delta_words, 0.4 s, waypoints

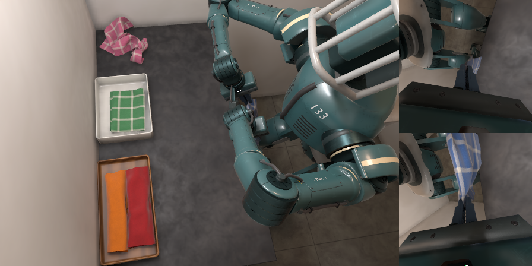R 222 914 549, 49 87 1, -86 49 -13, 4. L 241 916 407, 46 88 12, -88 47 -11, 4. Camera 1063, 5 91 42, 100 -6 0

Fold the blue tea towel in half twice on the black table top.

R right 27 down 4 away 4 tipaway 1 ccw 1 tipright 5 close 4 L right 30 down 4 away 4 tipaway 1 ccw 1 tipright 5 close 1
